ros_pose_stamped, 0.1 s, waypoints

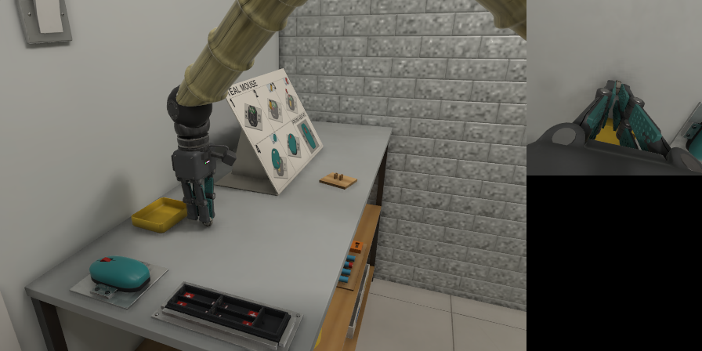R 801 -474 796, -1 0 -100, 30 95 0, 8. Camera 591 237 1178, 9 -92 -38, -100 -9 -2
pose: {position: {x: 0.8011, y: -0.4735, z: 0.7957}, orientation: {x: -0.151, y: -0.988, z: -0.001, w: 0.005}}
gripper: {position: 0.0084}

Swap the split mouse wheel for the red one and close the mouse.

pose: {position: {x: 0.8054, y: -0.4747, z: 0.8162}, orientation: {x: -0.152, y: -0.988, z: -0.001, w: 0.005}}
gripper: {position: 0.0063}
